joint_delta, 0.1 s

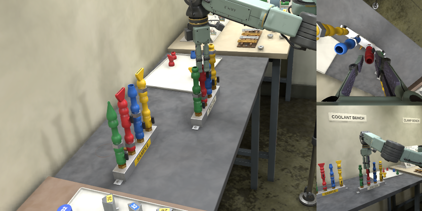R joints -84 106 70 106 69 104 134, 619 206 179, 0 1 -100, -31 95 0, 31. Torso joints 618. Base. Camera 540 1376 717, 18 -84 -50, -98 -14 -12

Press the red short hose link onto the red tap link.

R500500501500500500500501 B500500500
